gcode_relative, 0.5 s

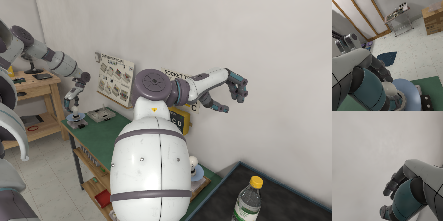R 648 -428 563, 72 -25 -65, 61 -23 76, 25, tips 21 35 153, 30 80 155, 6 81 155. L 448 705 131, -1 0 -100, 88 47 -1, 37, tips 36 -29 153, 34 -85 154, 9 -89 154. Base. Camera 190 -689 772, 57 69 -45, 78 -62 4

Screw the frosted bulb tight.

T1 G91 G1 X0.0 Y0.0 Z0.0 A0.0 B0.0 C0.0 S25.4
T2 G91 G1 X0.0 Y0.0 Z0.0 A0.0 B0.0 C0.0 S40.3
T2 M100 (thumb) 12.8 10.2 1.8
T2 M100 (index) 0.5 -3.0 0.8
T2 M100 (middle) 0.1 -6.6 1.4
